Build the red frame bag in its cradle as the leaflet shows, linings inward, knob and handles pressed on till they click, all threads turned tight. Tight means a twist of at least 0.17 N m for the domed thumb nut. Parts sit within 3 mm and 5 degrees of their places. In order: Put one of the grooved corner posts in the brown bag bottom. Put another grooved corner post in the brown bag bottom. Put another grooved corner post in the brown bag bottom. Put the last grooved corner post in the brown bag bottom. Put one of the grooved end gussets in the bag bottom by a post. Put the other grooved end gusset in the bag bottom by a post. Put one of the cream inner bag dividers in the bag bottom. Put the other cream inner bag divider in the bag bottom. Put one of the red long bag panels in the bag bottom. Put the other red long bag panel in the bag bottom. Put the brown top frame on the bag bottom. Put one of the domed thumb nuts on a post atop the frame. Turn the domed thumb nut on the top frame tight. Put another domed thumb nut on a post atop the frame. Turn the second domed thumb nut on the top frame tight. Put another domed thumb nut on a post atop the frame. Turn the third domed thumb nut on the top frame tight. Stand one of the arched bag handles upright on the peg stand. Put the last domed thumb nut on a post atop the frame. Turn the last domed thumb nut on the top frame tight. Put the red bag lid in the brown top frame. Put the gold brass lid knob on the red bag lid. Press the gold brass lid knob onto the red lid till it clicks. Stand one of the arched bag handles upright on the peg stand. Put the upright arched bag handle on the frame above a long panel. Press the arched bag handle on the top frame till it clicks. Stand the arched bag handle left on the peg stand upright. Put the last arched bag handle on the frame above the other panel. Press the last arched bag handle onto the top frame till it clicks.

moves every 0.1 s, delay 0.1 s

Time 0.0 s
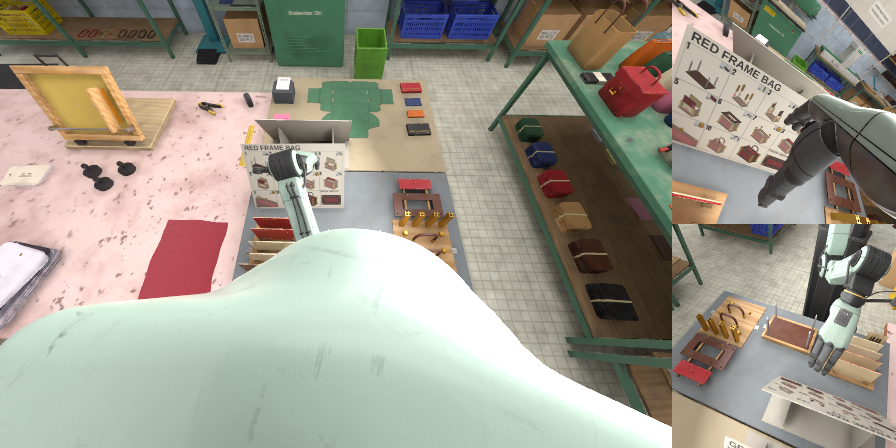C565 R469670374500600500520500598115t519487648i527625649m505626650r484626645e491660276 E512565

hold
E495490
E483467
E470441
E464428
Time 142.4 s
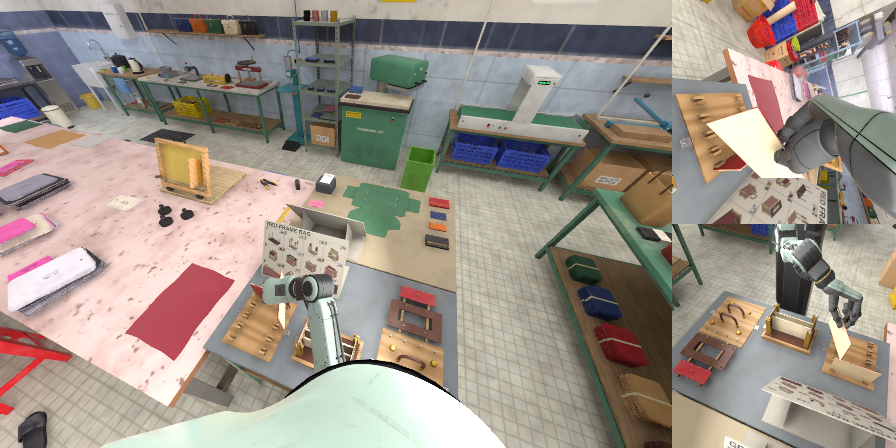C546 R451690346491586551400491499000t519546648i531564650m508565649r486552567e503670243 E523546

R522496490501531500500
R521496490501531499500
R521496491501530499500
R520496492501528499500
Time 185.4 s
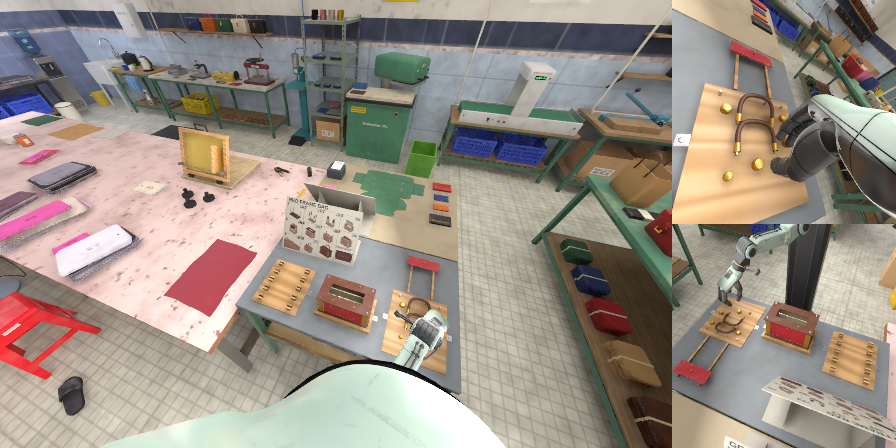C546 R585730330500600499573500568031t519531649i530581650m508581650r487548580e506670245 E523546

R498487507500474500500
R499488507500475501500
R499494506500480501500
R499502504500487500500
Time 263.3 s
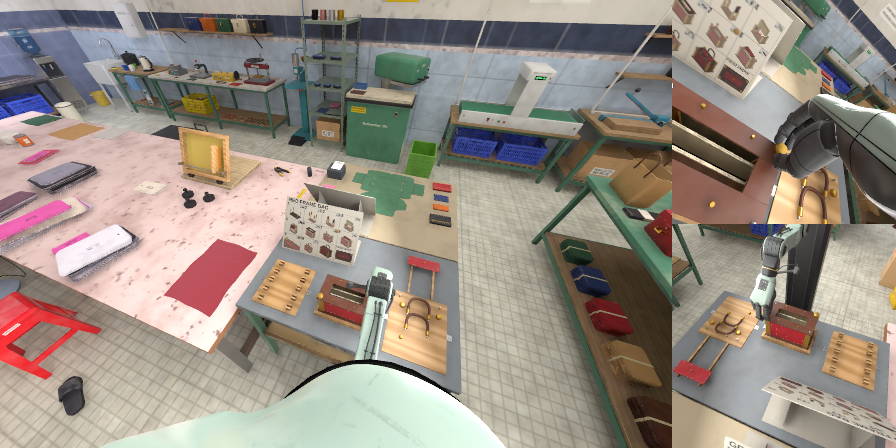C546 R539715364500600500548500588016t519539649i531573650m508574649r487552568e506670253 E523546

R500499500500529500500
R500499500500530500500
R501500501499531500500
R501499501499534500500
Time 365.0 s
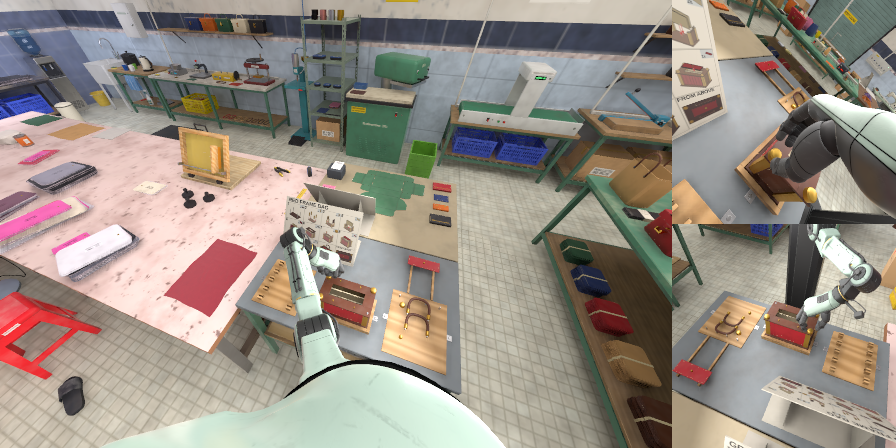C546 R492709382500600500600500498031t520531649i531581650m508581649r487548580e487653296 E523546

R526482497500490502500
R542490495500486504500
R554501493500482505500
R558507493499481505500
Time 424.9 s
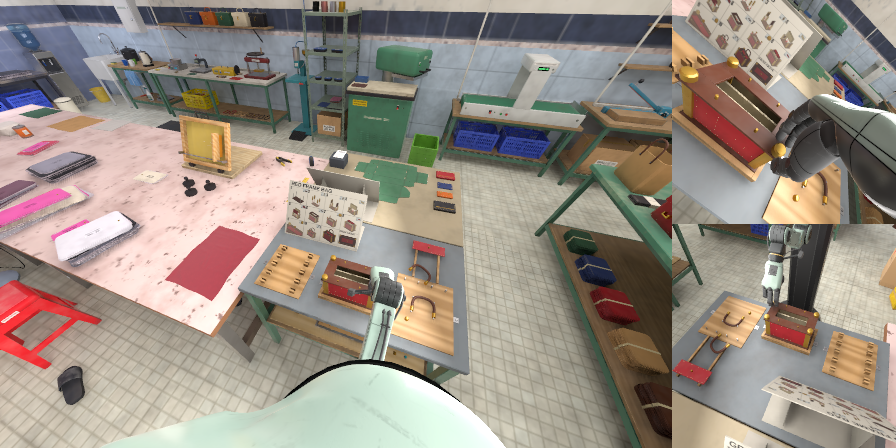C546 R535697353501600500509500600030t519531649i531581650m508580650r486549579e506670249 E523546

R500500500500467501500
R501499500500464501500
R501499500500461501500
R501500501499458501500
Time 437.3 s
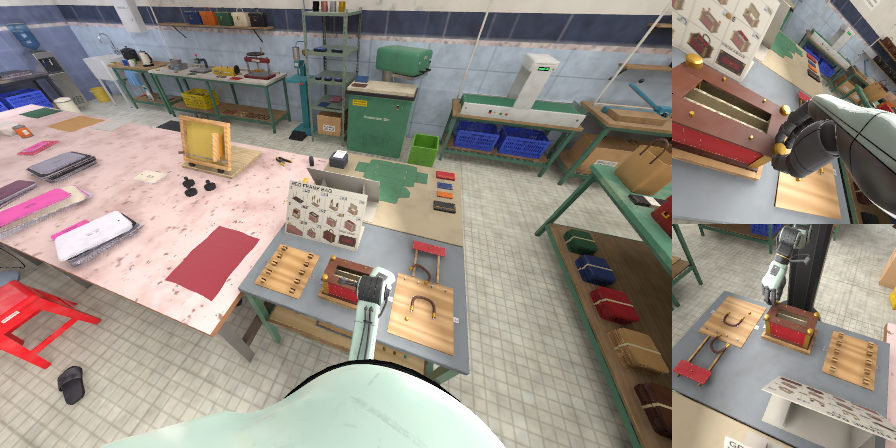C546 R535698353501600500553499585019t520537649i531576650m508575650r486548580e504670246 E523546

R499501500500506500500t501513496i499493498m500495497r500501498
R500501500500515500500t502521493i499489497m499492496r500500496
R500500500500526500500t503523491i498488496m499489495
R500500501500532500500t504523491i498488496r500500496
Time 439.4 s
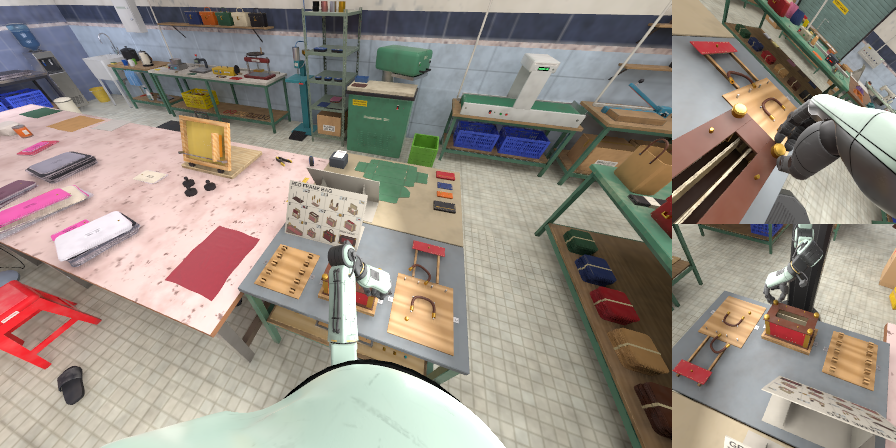C546 R535697353500600500599500489017t512538648i532576650m508572649r486550569e503666270 E523546

Rt508490501i499505500r500499507
Rt505495501m500505501r500499507
Rt502500500i499500500m500499501r500499506
R500500500500499500500t500502500
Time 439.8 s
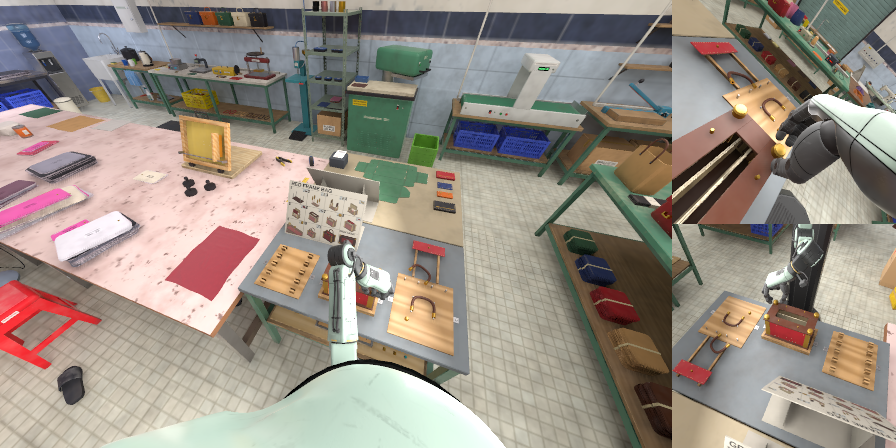C546 R535697353500600500599500489034t519529649i531582650m508582649r486549576e503666270 E523546

R500499501500498500500
R500498501500497500500r500500501
R500499501500495500500
R500500500500484500500
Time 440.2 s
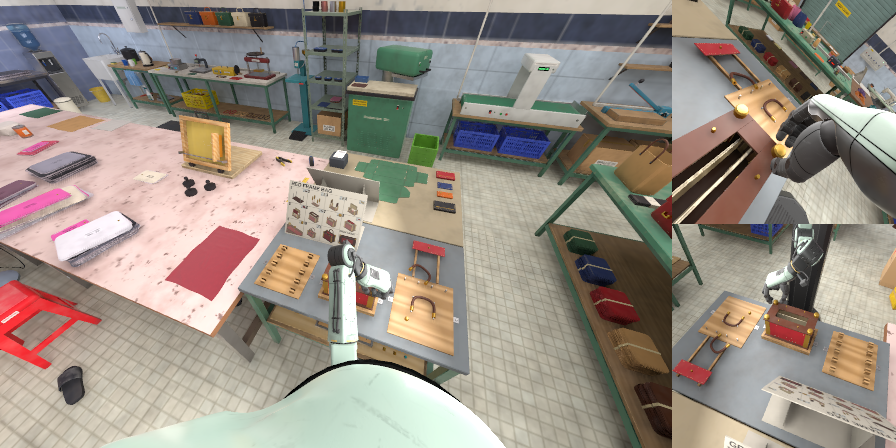C546 R535697353500600499600500493030t519531649i531581650m508580650r486548579e503667269 E523546

R500500500501468500500
R500500499501460500500
R501499498501460500500
R501499499501462500500
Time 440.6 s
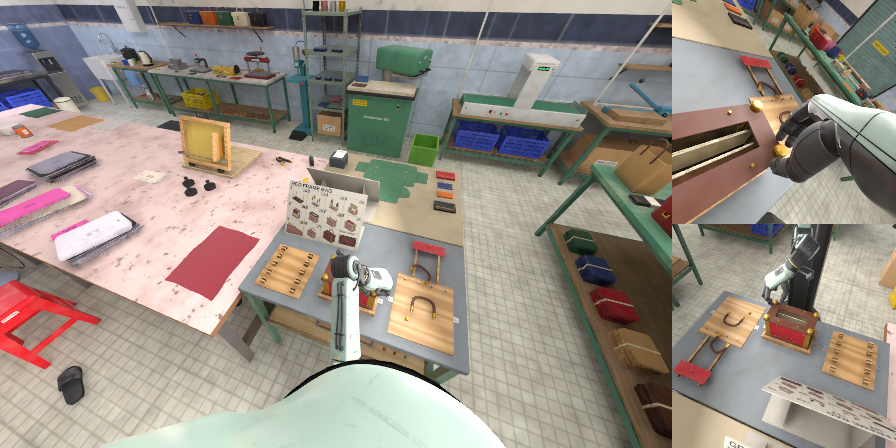C546 R535697353500600499592500540030t519531649i531581650m508580650r486548580e504669255 E523546

R500500500501464500500
R500500500501466500500
R500500500501468500500
R500500500501476500500
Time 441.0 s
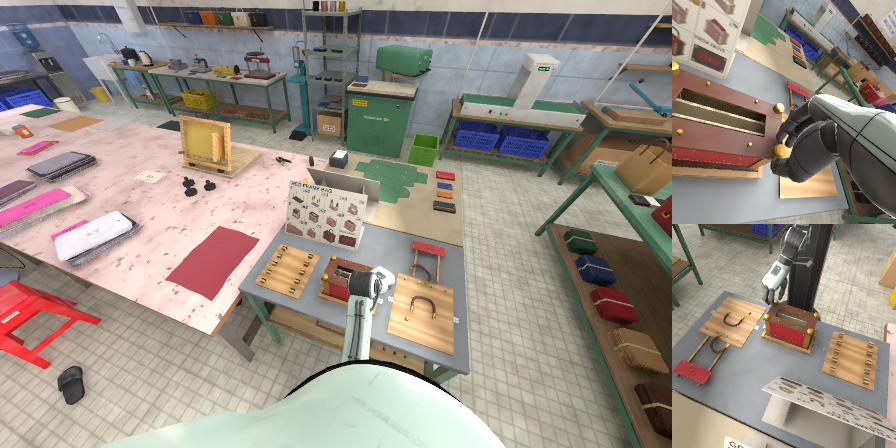C546 R535697353501600500558500581030t519531649i531581650m508580650r486548580e504670247 E523546

R501500500501488500500
hold
hold
hold
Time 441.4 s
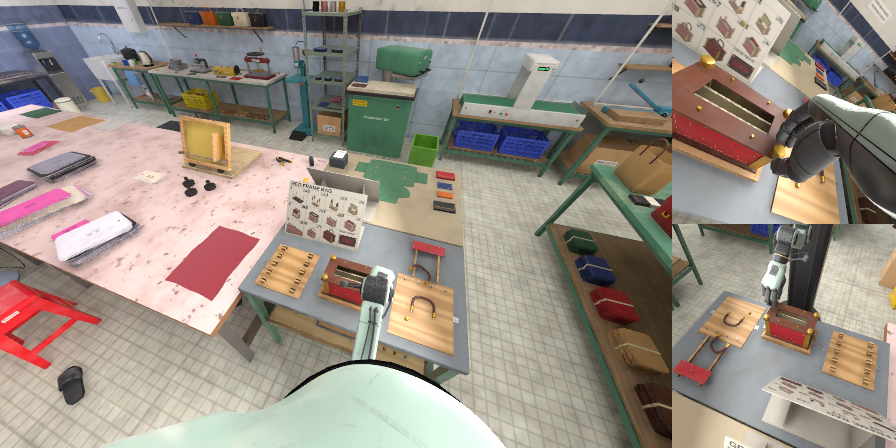C546 R535697353501600501544499590030t519531649i531581650m508580650r486548580e504670246 E523546

R500501500500501501500t500503500i500497500m500496500
R500503500t500505500i500495500m500495500
R500502500500502500500i500495500m500494500
R500501500500503500500t500504500i500495500m500494500
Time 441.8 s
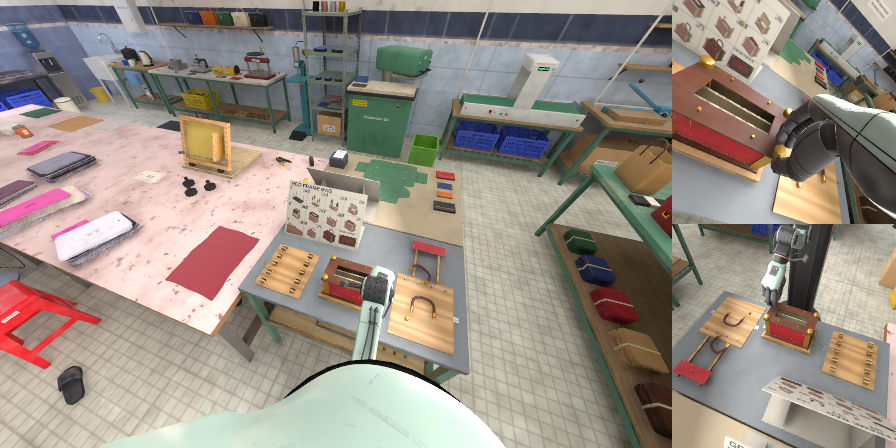C546 R535698353500600501545500589023t519535649i531578650m508576650r486548580e504670246 E523546

R500500500500504500500t500504500i500495500
R500500500500507500500t501505499i500498500m500498499
R499500500500517500500t502514496i499495498m500495497r500501497
R499500500499527500500t503522492i498491496m500491494r500500496
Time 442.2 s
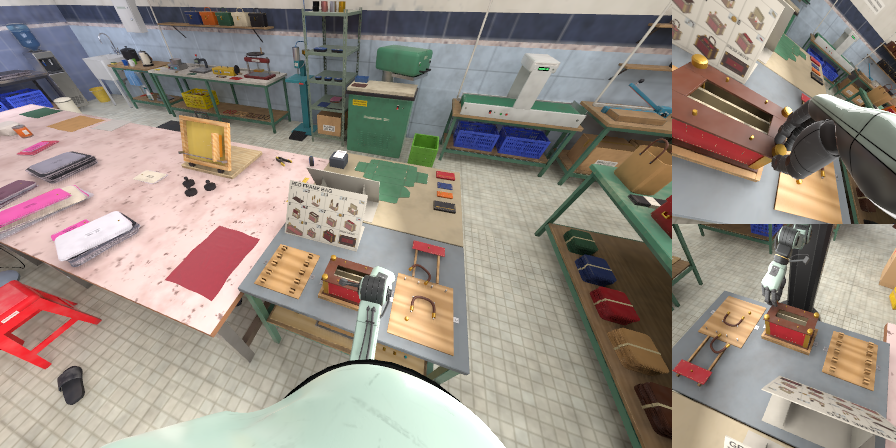C546 R535698353500600501554500584018t519537649i531574650m508573650r486548579e504670247 E523546

R500500501499531500500m500490495
R500499501500534499500t505520493i498490497m499489495r500500497
R501499501500538499500t507520493r500500497
R501499500500540500500t510521493m499488495r500500497
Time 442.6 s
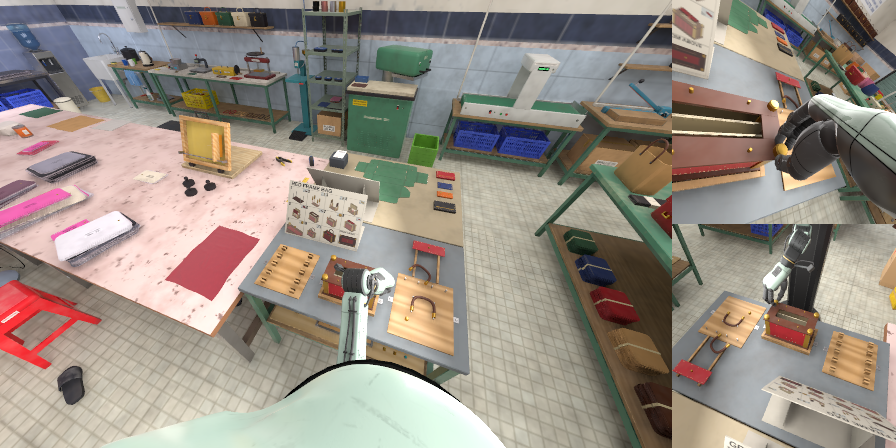C546 R535698353500600500588499548014t514539647i531573649m508573649r486549575e504669255 E523546

R500499501499542500500i498491497m500490496r500501497
R500499501499541500500t512520494r500501497
R501499500499525500500
R501499499499508500500t515519494m499488495r500501497
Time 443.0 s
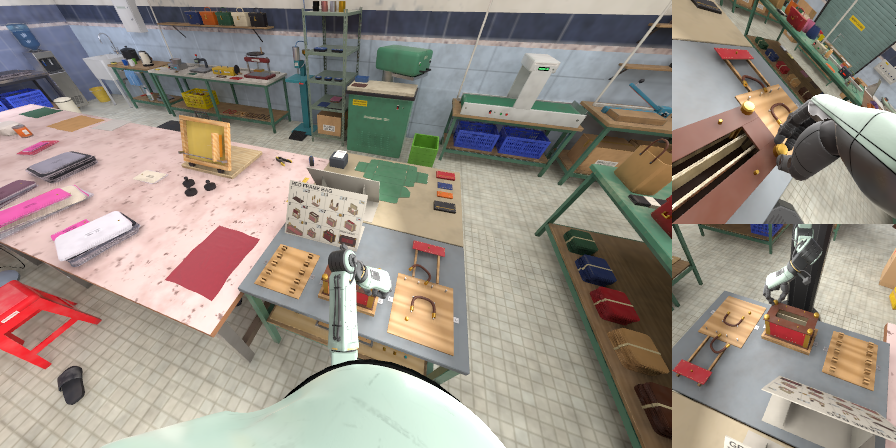C546 R535698353500600501600500492013t511540647i531572649m508573650r486549571e504667269 E523546

hold
Rt516519494m499490495r500501498
Rt510513497i499493498m500496498
R500501503t502504499i499497499m501501500r500500501
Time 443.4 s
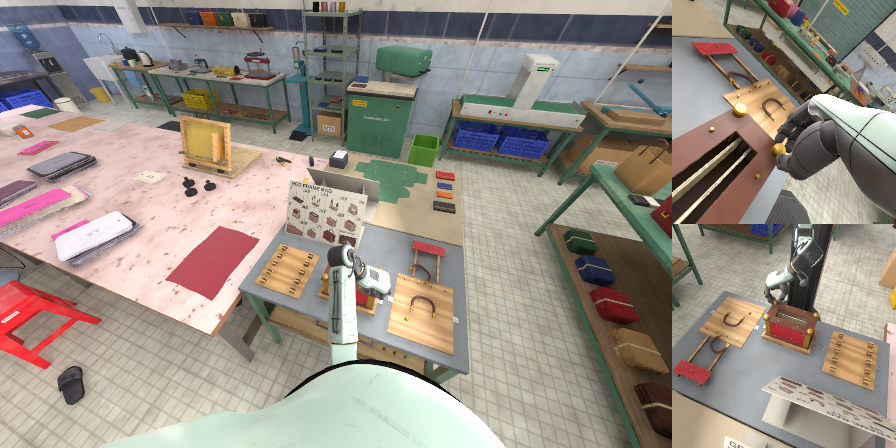C546 R535698353500600500599500489012t515540647i531573650m507568648r486550568e503666270 E523546

Rt498500500i500499500m501503502
Rt499499500i499500500m500503501
R500500502t500499500i500501500m500503501
R500500502t501499500
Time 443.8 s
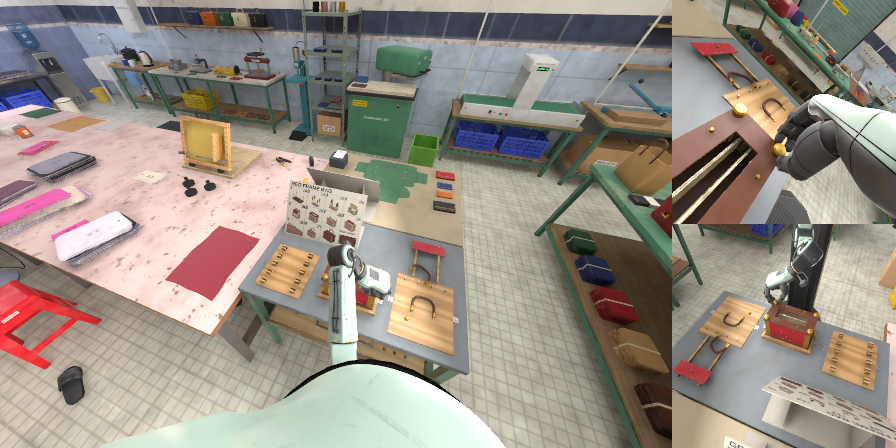C546 R535698353501600500599499489015t512538647i531574650m507571649r486550569e503666271 E523546

R500499501t501497499i500503499m500505500
Rt503493500i500506499m500509500r500499503
Rt506492501i500506500m501510500r500499506
Rt505495502m501506501r500498507
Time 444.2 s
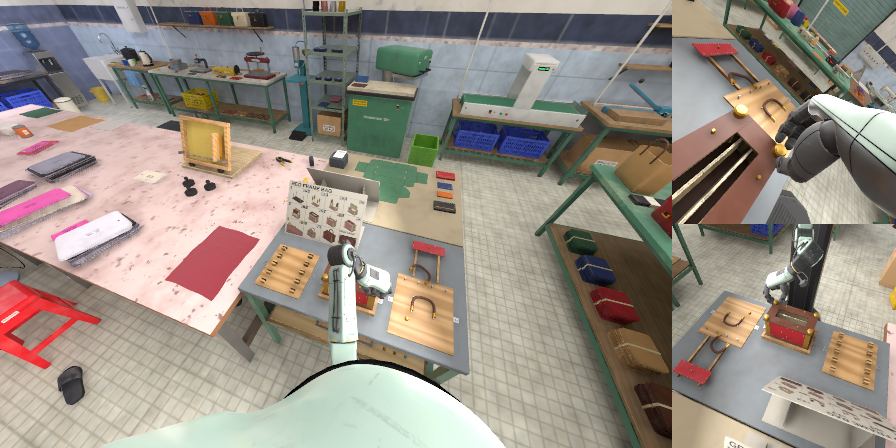C546 R535697353500600500599500489026t514534647i531579649m507579649r486550571e503666270 E523546

Rm501501501r500499506
R500500500500499500500t502500501r500499504
R500498500500495500500m500499500r500500503
R500496500500491500500
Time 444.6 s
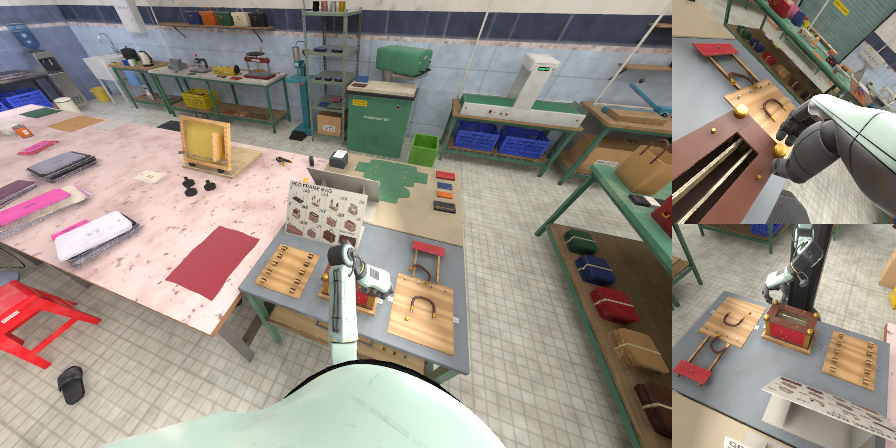C546 R535697353500600500600500491032t519530649i531581650m509582650r486548578e503667270 E523546

R500495500500489500500
R500495499500489500500
R500495500500489500500
R500495500500488500500
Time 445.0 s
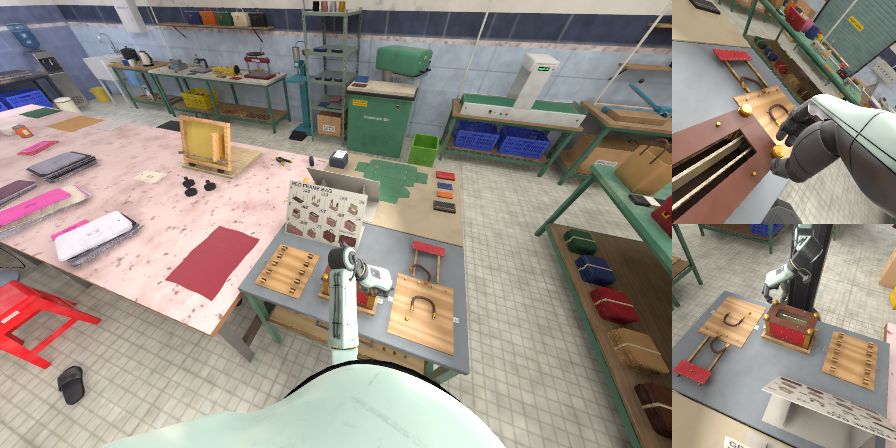C546 R535695353500600500600500507032t519530649i531581650m508582650r486548580e504668266 E523546

R500494500500488500500
R500495499500489500500
R500496500500489500500
R501496500501490500500
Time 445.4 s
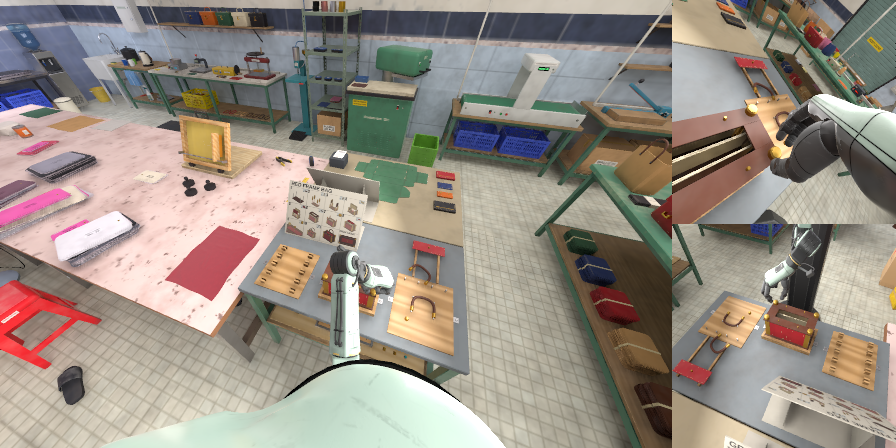C546 R535693353500600499597500525032t519530649i531581650m508582650r486548580e504668262 E523546

R500497500
hold
R500500500500500500500
hold
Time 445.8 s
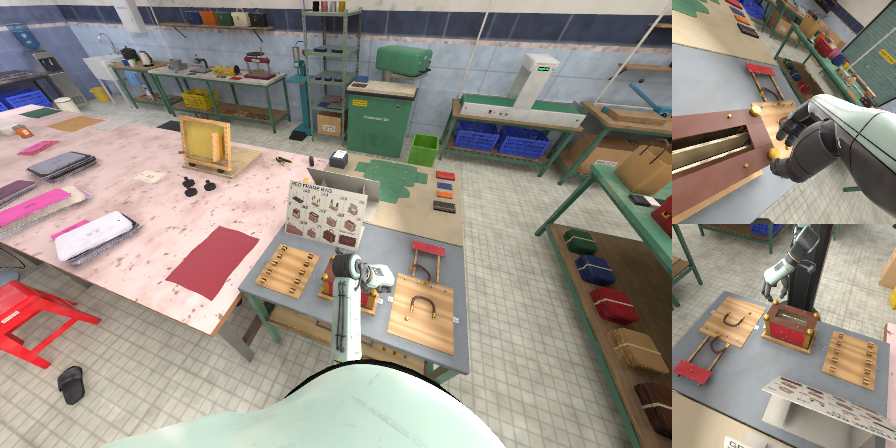C546 R535692353500600500595500532032t519530649i531581650m508582650r486548580e504669260 E523546

Ri499501501
Rt500495501i499508502m499495497
Rt500481502i496522503m498480482
Rt500467501i496535501m499473462
Rt500463498i493531498m500476452
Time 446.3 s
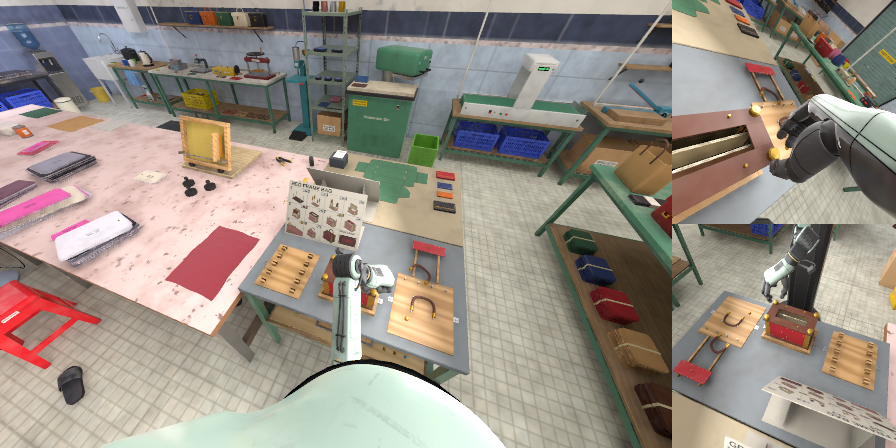C546 R535692353500600500595500532044t519520651i529596653m507568639r486548580e504669260 E523546

Rt500474496i493522495m501491460
Ri494510497m501498481
Rm501499493
Rm500500496
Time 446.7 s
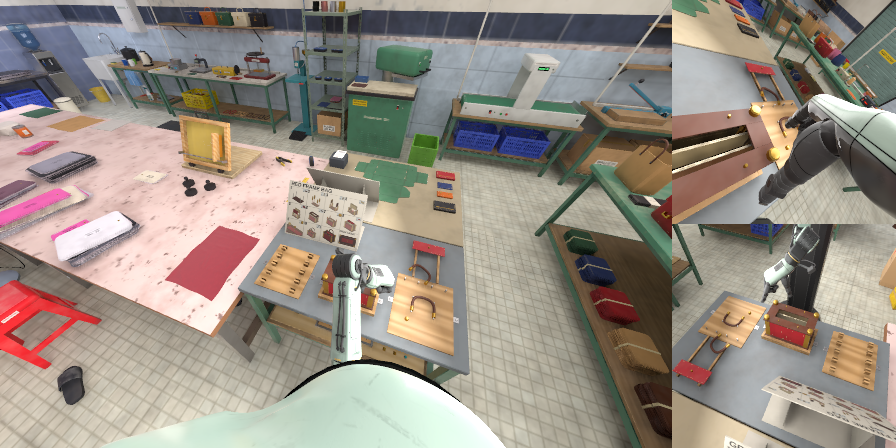C546 R535692353500600500595500532080t519488648i521623649m508552593r486548580e504669260 E523546

Ri499501500
hold
hold
hold
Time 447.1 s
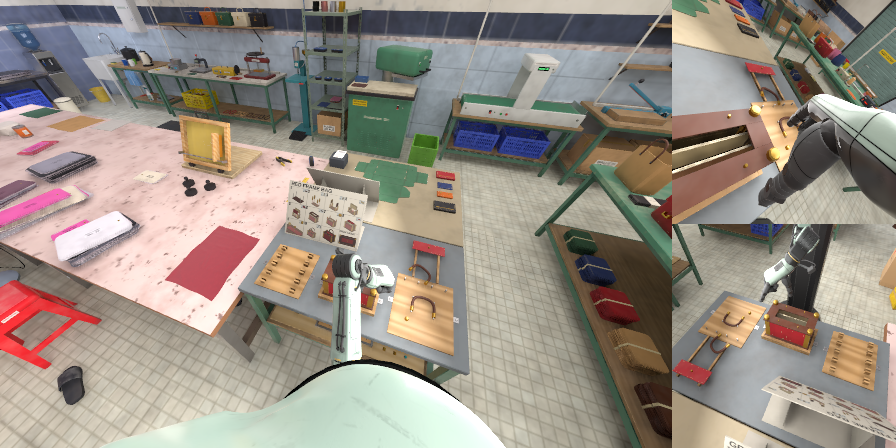C546 R535692353500600500595500532082t519487647i520625648m507553590r486548580e504669260 E523546

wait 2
B503500500
B512500500
B525500500
B537500500
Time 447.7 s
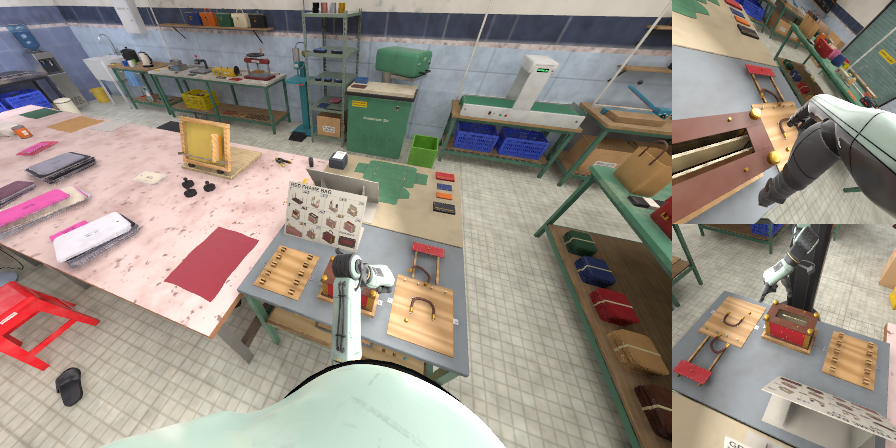C546 R535691354501600501595499532082t519487647i520625648m507553590r486548580e505669262 E523546

B545500501
B551500501
B553500501
B550500501
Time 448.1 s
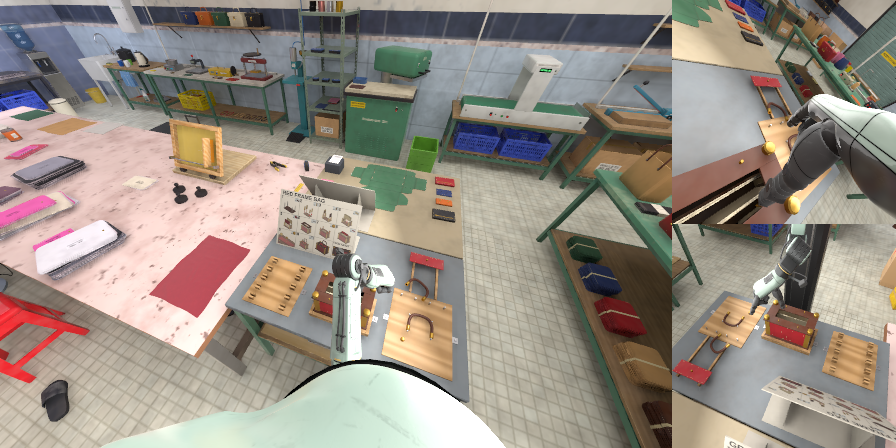C546 R535692353500600500595500532082t519487647i520625648m507553590r486548580e504669260 E523546

B544500500
B536500500
B525500500
B511500500
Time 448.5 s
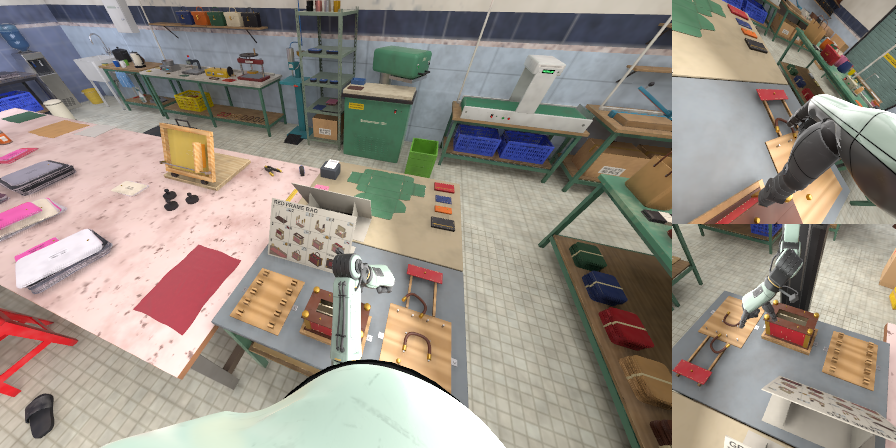C546 R535692353500600500595500532082t519487647i520625648m507553590r486548580e503669259 E523546

hold
hold
hold
hold
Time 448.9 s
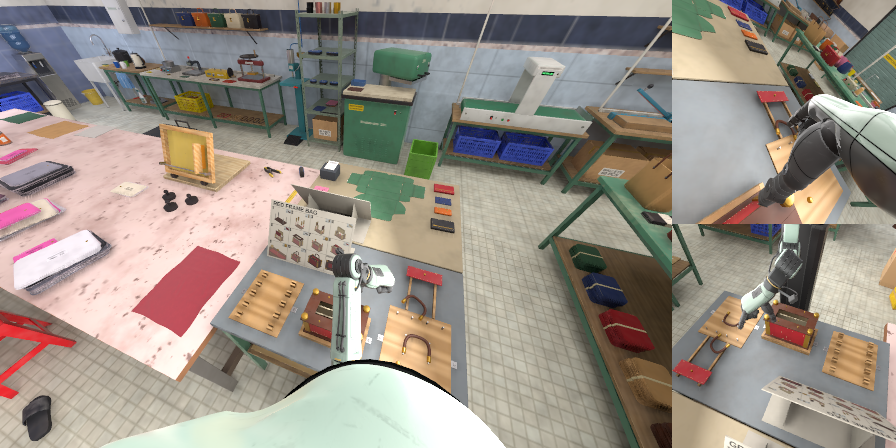C546 R535692354501600500595499532082t519487647i520625648m507553590r486548580e504669261 E523546

hold
hold
hold
hold
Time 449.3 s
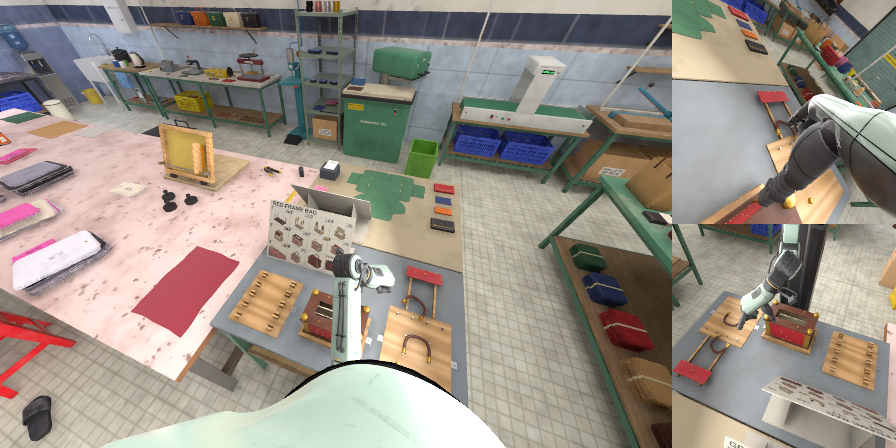C546 R535692353500600500595500532082t519487647i520625648m507553590r486548580e504669260 E523546

hold
hold
hold
hold
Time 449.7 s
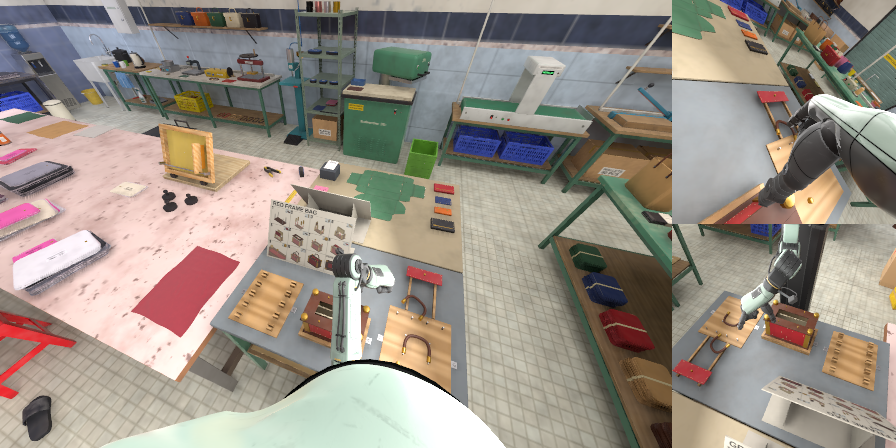C546 R535692353500600500595500532082t519487647i520625648m507553590r486548580e504669260 E523546

hold
hold
hold
hold
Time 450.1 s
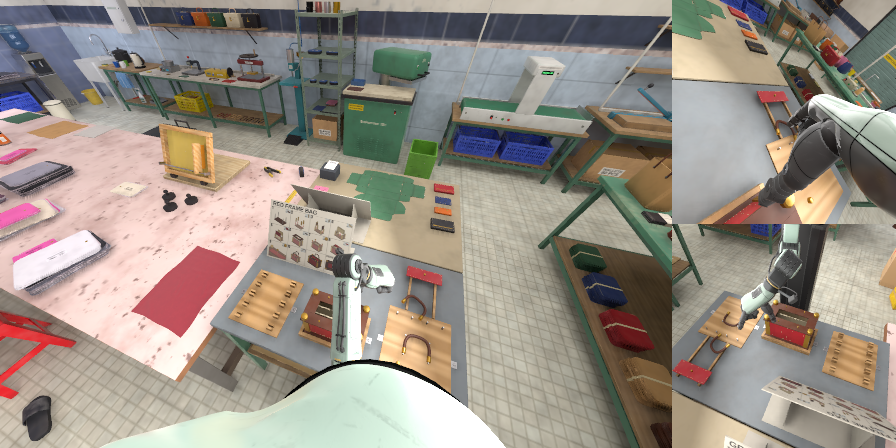C546 R535692353500600500595500532082t519487647i520625648m507553590r486548580e504669260 E523546

hold
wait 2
R502501501t501502501i500497501
R509503505500499500500t501509502i500492502
R518506510500497500500t501512501i500489501
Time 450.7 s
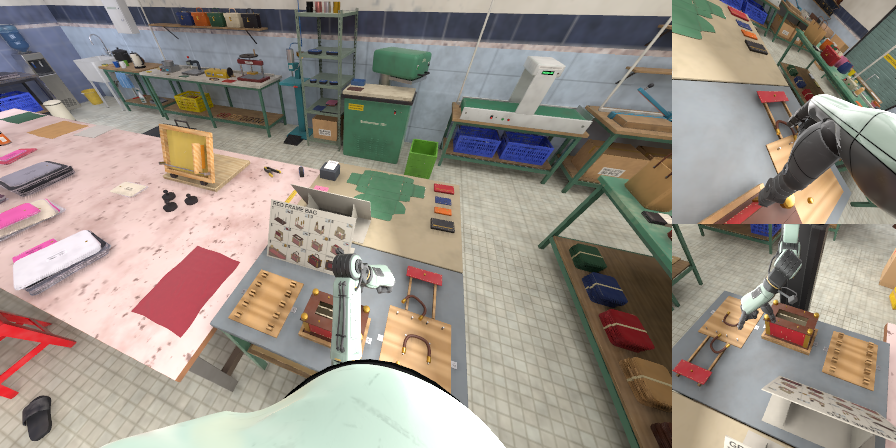C546 R536692354500600500595500532081t519488648i520623649m507553590r486548580e504669261 E523546

R525508513500496500500t500514501i500488501
R528509515500496500500t500511500i500489500
R529509516501496500500t500510500i500490500
R529509515501495500500t500509499i500489496
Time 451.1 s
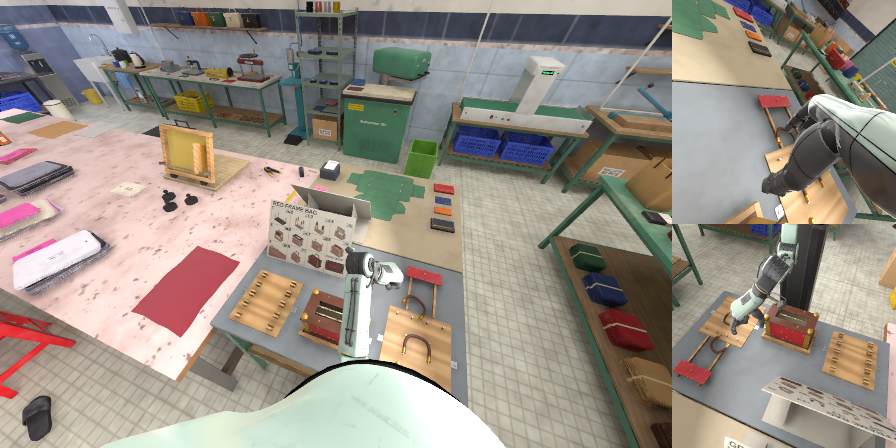C546 R547696360500600499593500537057t520504649i520608650m507553590r486548580e507668265 E523546

R529509515501495499500t500510493i500490490
R529509516501496499500t501511486i501490486
R528509515501496500500t501510483i502491484
R528509516501496500500i502491489
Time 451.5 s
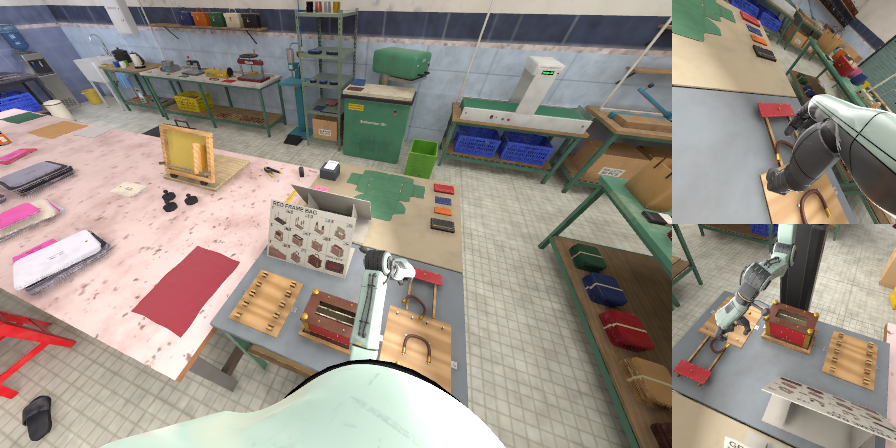C546 R560700366500600500590500544036t521518640i521593638m507553590r486548580e512666270 E523546

R529510516501495499500t501506492i502491494
R529509515501495499500t501507496i501490499
R529509515501496499500t501510498i501495500
R529509516501496500500i500496500
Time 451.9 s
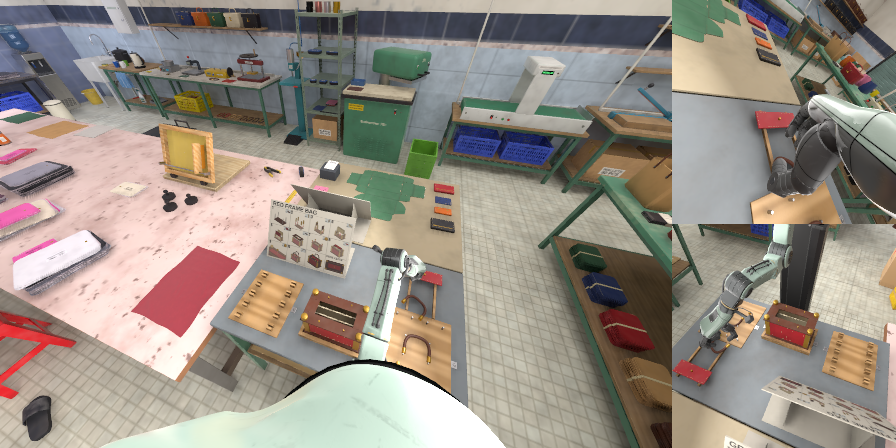C546 R573705373500600500587500550022t522526629i523582630m507552590r486548580e518663277 E523546

R529509516500496500500t500506500i500496500
R529509515500496499500t500501500
R529509515501495499500t500501500
R528509515501495500500t500501500i500499500
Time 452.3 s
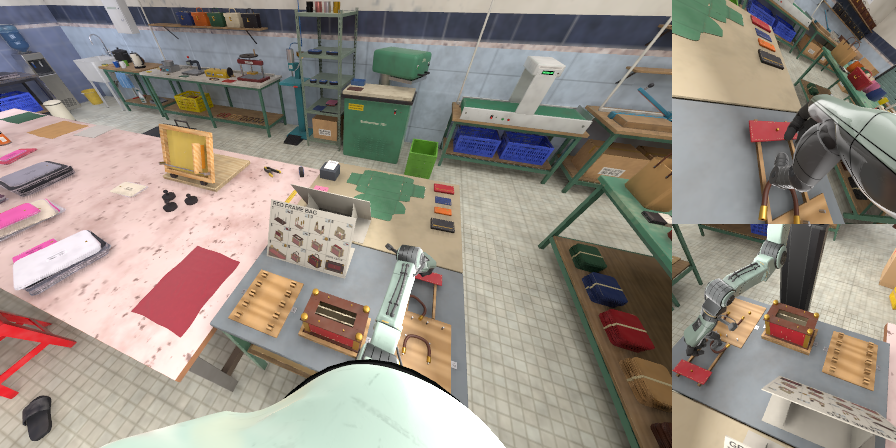C546 R585709380500600499583501556013t522533629i523578631m507552589r486548580e525659284 E523546

R528510516501496500500t500499500i500499500
R528512516501496499500t501502499i501496499m500500499r500500499
R526515515501496499500t500501500i500499500m501500500r500500501
R524517513501496499500t500502500i500499500r501500500
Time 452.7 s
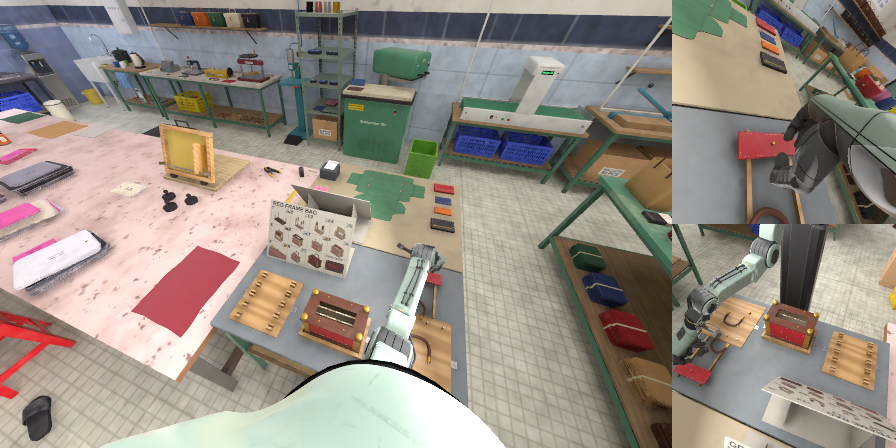C546 R598714386500600499579501561011t522534628i524576630m508552589r486548579e534652292 E523546

R517520509i500502500m500500501r500500501
R509521504501499500500t500501500i500501500
R503518502
R501513501
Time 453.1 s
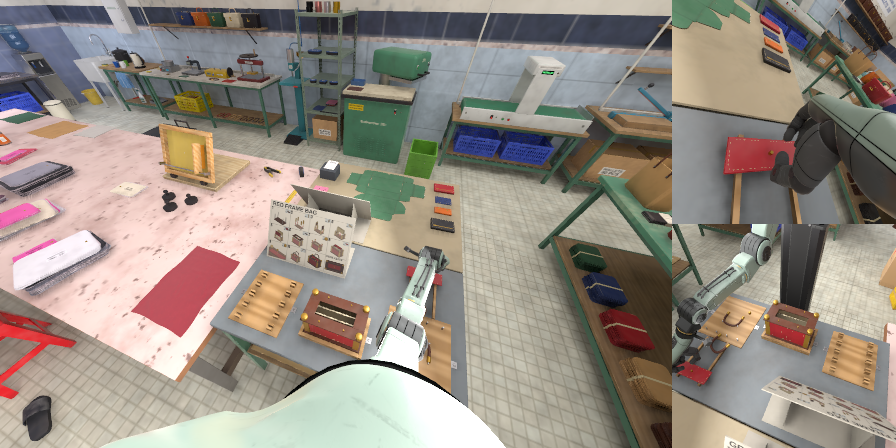C546 R604723390499600499577501564010t522535629i524577630m508552590r487548580e539647297 E523546

R499507500
hold
hold
R500500500
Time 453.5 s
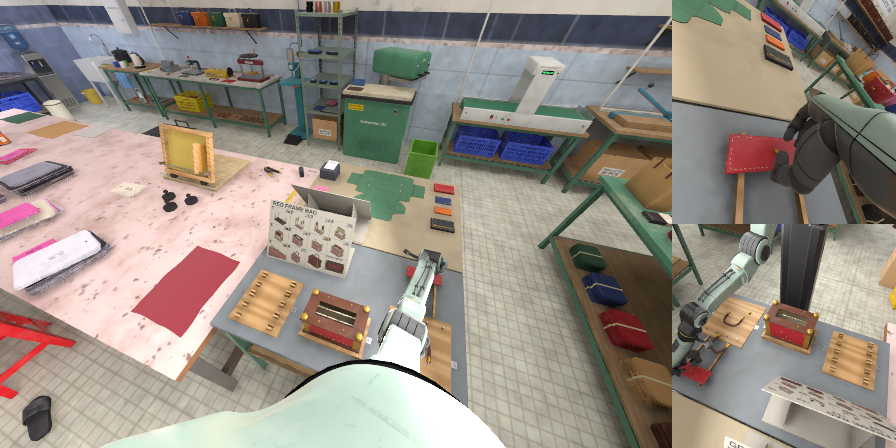C546 R604726390500600500577500564010t522535629i524577630m508552590r486548580e539646297 E523546

hold
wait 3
R500504501
R501509501500500499500
R501511501
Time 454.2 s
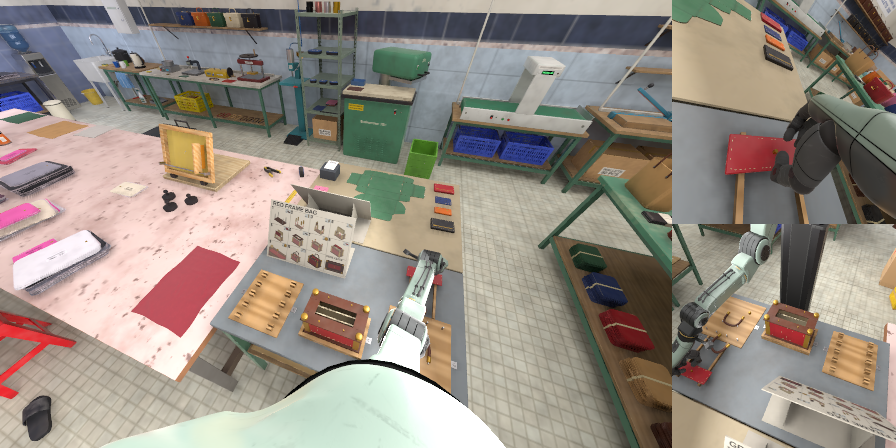C546 R604727390500600500577500564010t522535629i524577630m508552590r486548580e539646298 E523546

R501511501
R500510500
R499508499
R500505500
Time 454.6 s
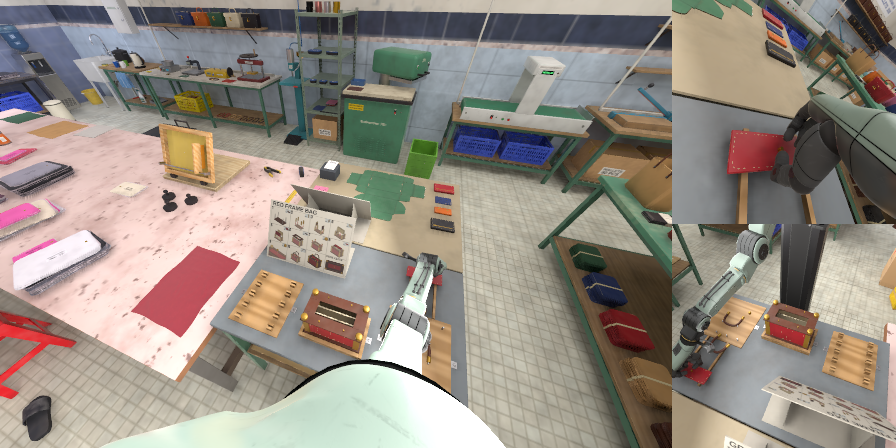C546 R605732390500600500577500564010t522535629i524577630m508552590r486548580e540644300 E523546

R500503500
hold
hold
hold
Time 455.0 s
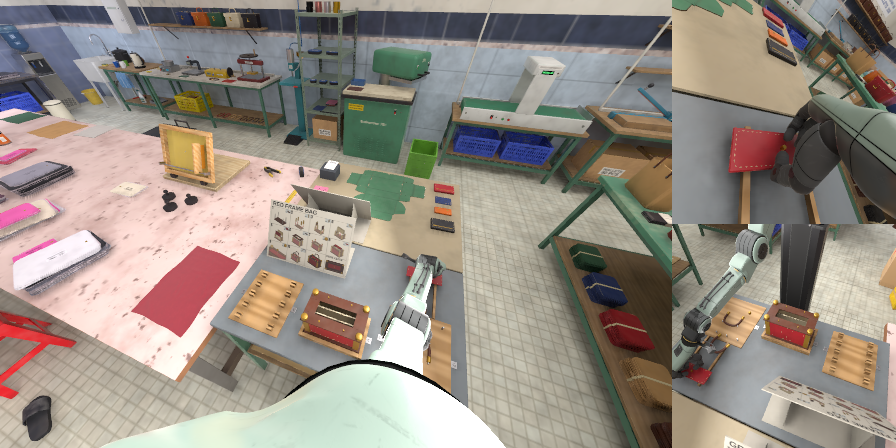C546 R605733390501600500577500564010t522535629i524577630m508552590r486548580e541643300 E523546

Rt500501500i500499500
Rt500505500i500495500
hold
Ri501495500
Ri501495500
Ri501495500
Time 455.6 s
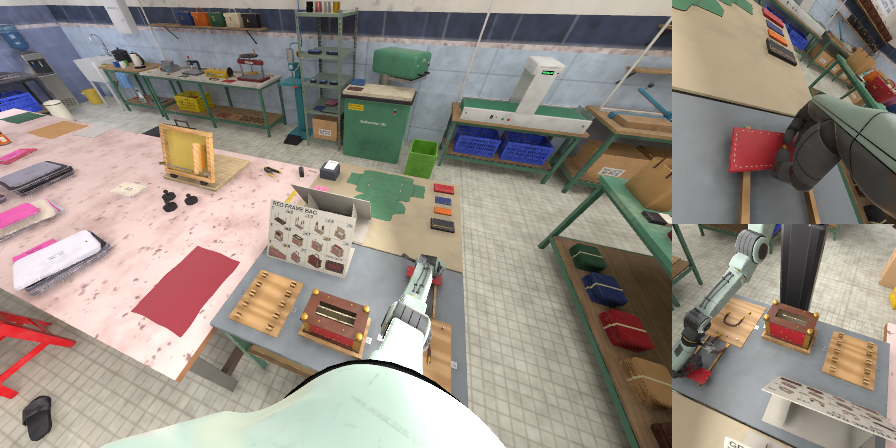C546 R605733390501600500577500564003t523540629i524572630m508552590r486548580e541643300 E523546

Rt500501500i500495500
Rt500503500i500495500
Rt500504500i500495500
Rt500505500
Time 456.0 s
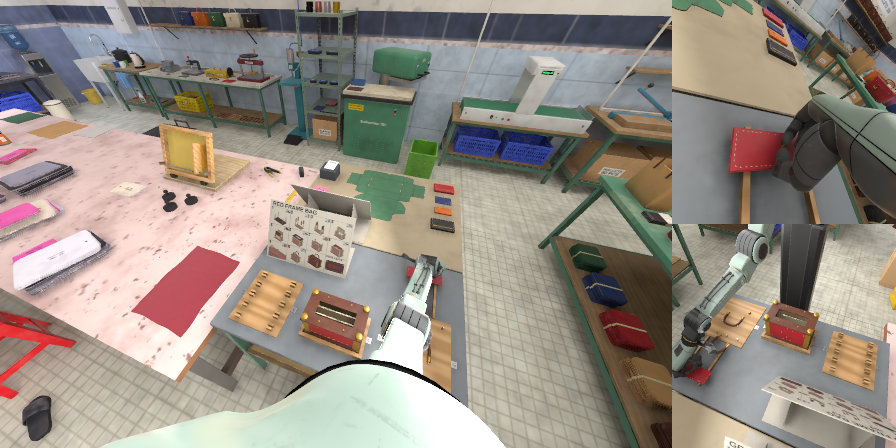C546 R605733390501600500577500564000t522542629i525566631m508552590r486548580e541643300 E523546

Rt500501499i500499499r500500499
Rt501503498i501497498m500500498r500500497
Rt500505496i501495496m500500496r500500496
hold
Rt500506498i501494497m500500496r500500496
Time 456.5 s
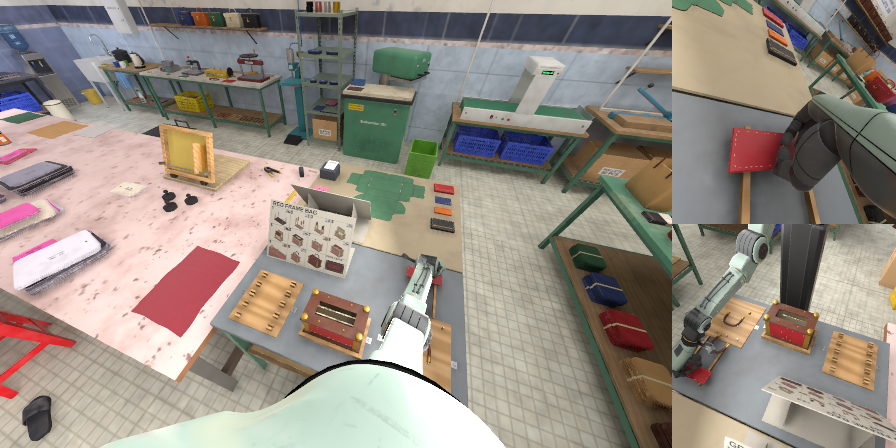C546 R605733390501600500577500564000t522543628i525565630m508552587r487548577e541643300 E523546

Rm500500496
Rm500500496r500500497
Rt501505498m500500496r500501497
hold
